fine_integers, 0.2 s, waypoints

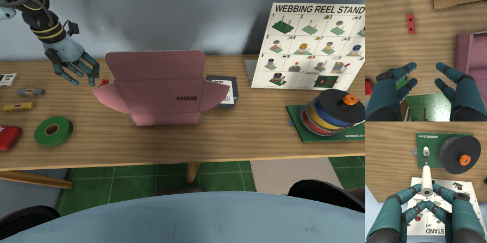R 387 -681 1076, 26 2 -97, 1 100 2, 14, tips 19 -14 131, 19 17 131, -19 5 128, -19 -6 128. L 502 273 963, 0 0 -100, -17 -99 0, 36, tips 18 26 131, 19 -26 131, -19 -26 131, -19 26 131. Base. Camera 120 -7 1306, 49 -4 -87, -9 -100 0
38671,-68144,107597,220,28808,310,1414,1887,-1358,13146,1857,1676,13134,-1857,491,12798,-1857,-590,12789,50181,27294,96347,-31286,2709,23,3574,1847,2608,13086,1857,-2586,13089,-1857,-2589,13092,-1857,2587,13099,0,0,0

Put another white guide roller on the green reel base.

38224,-67912,104952,222,28797,467,0,1881,192,12512,1957,-1181,11657,-1857,-1051,11920,-1857,889,12007,50158,27274,96324,-31273,2708,19,3602,1847,2627,13090,1857,-2602,13053,-1857,-2658,13055,-1857,2658,13063,3,20,2
